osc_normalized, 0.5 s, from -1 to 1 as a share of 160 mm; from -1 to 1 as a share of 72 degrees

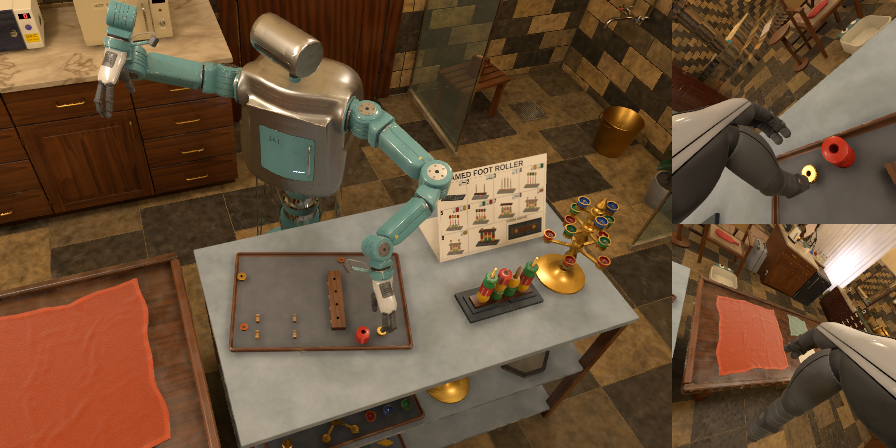R 445 -363 1314, 0 0 -100, 100 0 0, 96, tips 15 -12 123, 21 106 124, 4 106 125. L 561 477 902, 0 0 -100, -72 -69 0, 56, tips 15 -11 124, 24 -82 125, 7 -83 125. Base. Camera 1449 569 2281, -64 -18 -75, -35 94 7

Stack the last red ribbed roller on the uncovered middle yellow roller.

[0.000, 0.000, 0.000, 0.000, 0.000, 0.000, -1.00, 0.000, 0.000, 0.000, 0.000, 0.000, 0.000, 0.000, 0.000, 0.000, 0.144, -0.172, -0.171, -0.001, 0.003, 0.001, -0.17, 0.000, 0.000, 0.000, 0.000, 0.000, 0.000, 0.000, 0.000, 0.000, 0.000, 0.000, 0.000]
